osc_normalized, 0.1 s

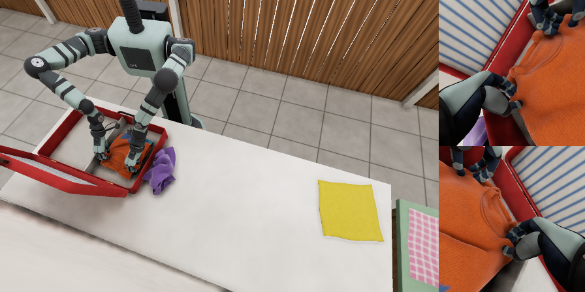R 511 -118 43, 2 2 -100, 100 9 2, 15, tips 10 28 103, 17 56 105, 3 55 105, -10 52 102. L 544 39 43, 1 -1 -100, -92 39 -1, 18, tips 11 -26 103, 17 -56 105, 4 -57 105, -11 -53 102. Base. Camera 933 532 1082, -48 -9 -87, -17 99 0

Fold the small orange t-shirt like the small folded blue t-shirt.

[0.001, 0.000, 0.005, 0.000, 0.000, 0.000, 0.54, 0.000, 0.000, 0.000, 0.000, 0.000, 0.000, 0.000, 0.000, 0.000, 0.000, -0.008, 0.000, 0.002, -0.002, 0.004, 0.000, 0.000, 0.000, 0.46, 0.000, 0.000, 0.000, 0.006, 0.002, -0.002, 0.000, 0.000, 0.000, 0.000, 0.000, 0.000, 0.000, 0.000, 0.000]
